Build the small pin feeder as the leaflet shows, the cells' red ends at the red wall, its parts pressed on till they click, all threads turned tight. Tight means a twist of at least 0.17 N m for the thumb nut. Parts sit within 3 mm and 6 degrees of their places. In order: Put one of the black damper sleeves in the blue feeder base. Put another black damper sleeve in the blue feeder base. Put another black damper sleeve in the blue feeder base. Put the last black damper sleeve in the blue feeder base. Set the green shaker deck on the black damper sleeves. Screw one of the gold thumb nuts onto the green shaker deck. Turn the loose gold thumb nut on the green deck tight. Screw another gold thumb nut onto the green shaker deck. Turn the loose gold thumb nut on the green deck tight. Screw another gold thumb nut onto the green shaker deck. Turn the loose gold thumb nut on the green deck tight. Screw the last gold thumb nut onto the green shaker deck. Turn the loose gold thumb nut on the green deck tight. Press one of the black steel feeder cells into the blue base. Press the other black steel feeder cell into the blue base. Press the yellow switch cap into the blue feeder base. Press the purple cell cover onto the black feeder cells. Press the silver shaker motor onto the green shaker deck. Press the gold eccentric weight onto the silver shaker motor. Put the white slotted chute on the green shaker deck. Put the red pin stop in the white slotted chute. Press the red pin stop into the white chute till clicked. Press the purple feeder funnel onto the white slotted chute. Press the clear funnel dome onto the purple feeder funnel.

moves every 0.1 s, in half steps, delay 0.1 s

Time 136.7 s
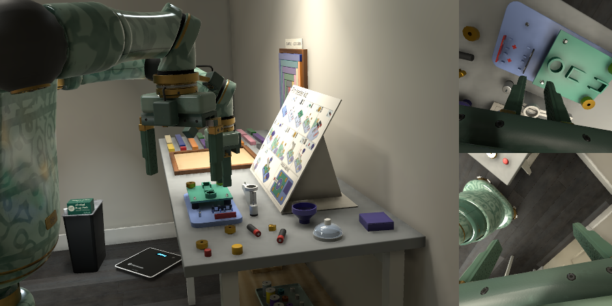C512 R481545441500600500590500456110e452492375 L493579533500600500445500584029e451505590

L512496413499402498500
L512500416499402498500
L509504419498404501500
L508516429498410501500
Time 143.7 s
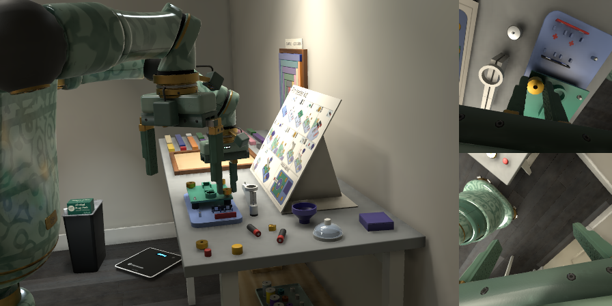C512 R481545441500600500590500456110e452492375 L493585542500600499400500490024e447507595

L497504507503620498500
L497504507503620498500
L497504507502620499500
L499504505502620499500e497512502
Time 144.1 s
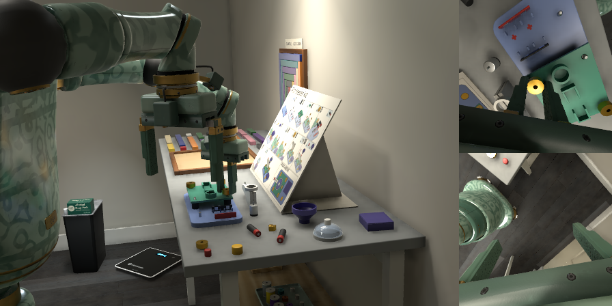C512 R481545441500600500590500456110e452492375 L493585542500600499430501572024e446511595

L499504505502622499500
L499504505502622499500
L499504505503620501500
L499504505503620501500
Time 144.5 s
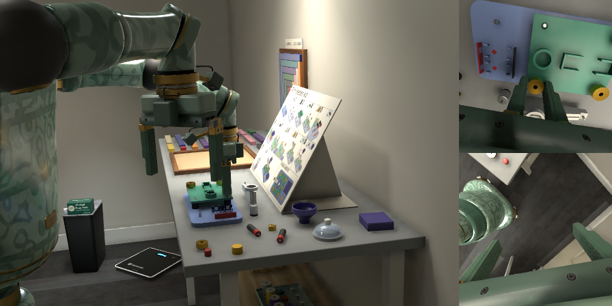C512 R481545441500600500590500456110e452492375 L493585542500600499513501599024e446514595

L499504505502620499500
L499504505502612499500
L499504505503572501500e500504500
hold
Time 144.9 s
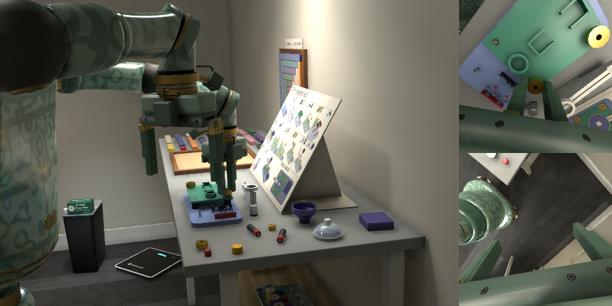C512 R481545441500600500590500456110e452492375 L493585542500600499576501564024e445517595

L499504505502506499500
hold
hold
L499504505503488501510
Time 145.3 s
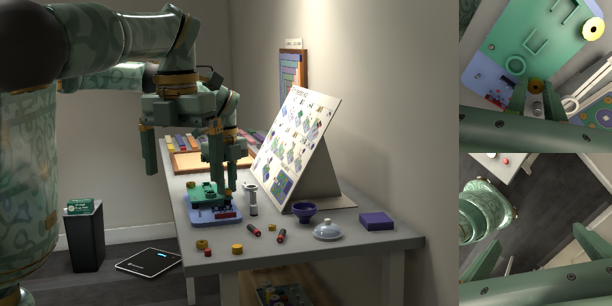C512 R481545441500600500590500456110e452492375 L493585542500600499578501563024e445516595

L499504505503470501505
L499502503500438500500
L499498498499408498500
L499498498501392497500
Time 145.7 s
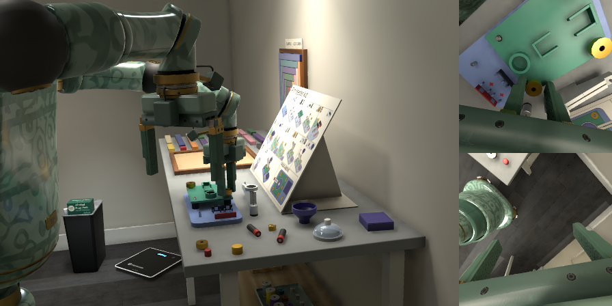C512 R481545441500600500590500456110e452492375 L493586543499600499543501590029e445516596

L499498498502390499500
L500498500500390500500e505480497
L500498500500390500500
L499498498500390500500
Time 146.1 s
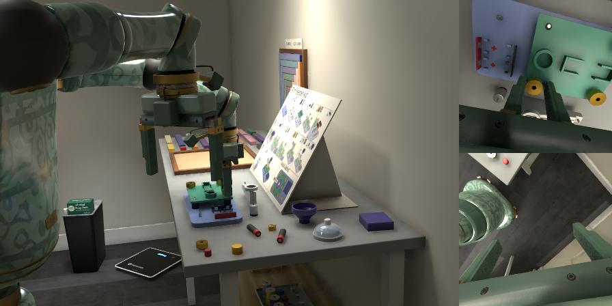C512 R481545441500600500590500456110e452492375 L493586543500600500462500593029e446512595

L499498498500390500500
L500498500499390498500
L498498501499390498500
L497498499500390500500e505480497
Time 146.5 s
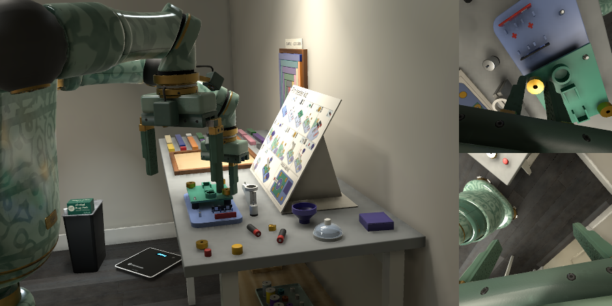C512 R481545441500600500590500456110e452492375 L493586543501600499406501534029e446510595

L499498498500390500500
L500498496500390500500
L499498498500392500500
L498498501500392500500
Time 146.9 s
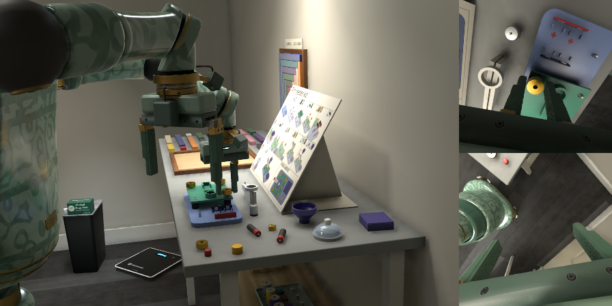C512 R481545441500600500590500456110e452492375 L493586542500600500411501454029e448506594

L497498499499390498500
L499498498499390498500e506478491
L500498500498390501500
L500498500498390501500
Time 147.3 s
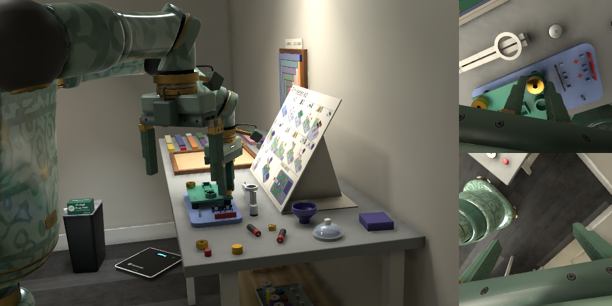C512 R481545441500600500590500456110e452492375 L493586542500600500475500403029e449502592

L499498498500390500500
L499496498499390498500
L497498499499390498500
L497498499500390500500e507476489
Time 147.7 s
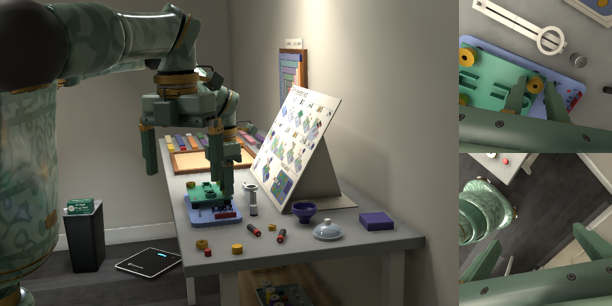C512 R481545441500600500590500456110e452492375 L493585542500600500555500416029e449498591

L499498498500398500500
L502498499500438500500
L500498500500478500500
hold
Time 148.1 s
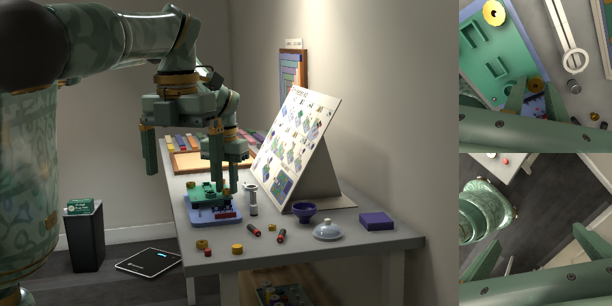C512 R481545441500600500590500456110e452492375 L493585542500600501588501452029e451495589

hold
L499500498500514500471
L497500499500530500500
L498500501500562500500
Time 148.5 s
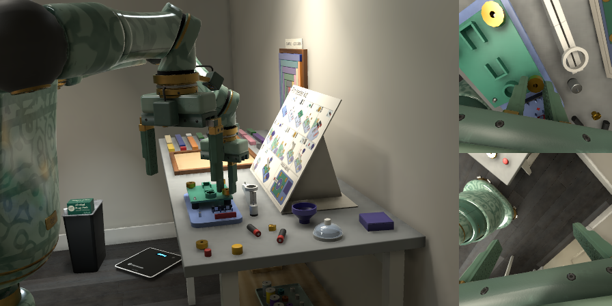C512 R481545441500600500590500456110e452492375 L493585542500600501582501443023e450496590

L498500501500594500500
L500502500500608500500
L500502500500610500500
L500502500500610500500
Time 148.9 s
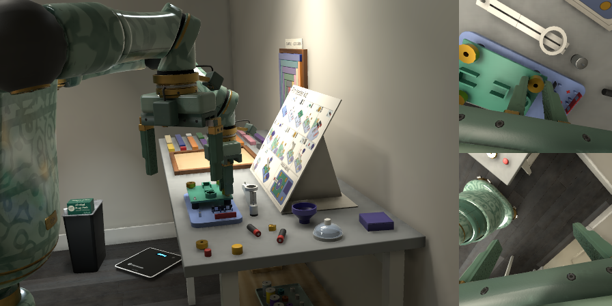C512 R481545441500600500590500456110e452492375 L493585542500600501520500402023e449500592

L500502500500610500500e498514504
L500502500501610502500
L499502498501610502500
L499502498500610500500
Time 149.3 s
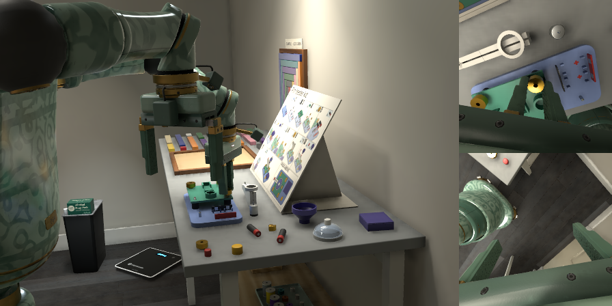C512 R481545441500600500590500456110e452492375 L493585543500600500441500419023e448503593

L499502498500610500500
L499504498500610500500
L498504497500610500500
L498504497500610500500e498512501
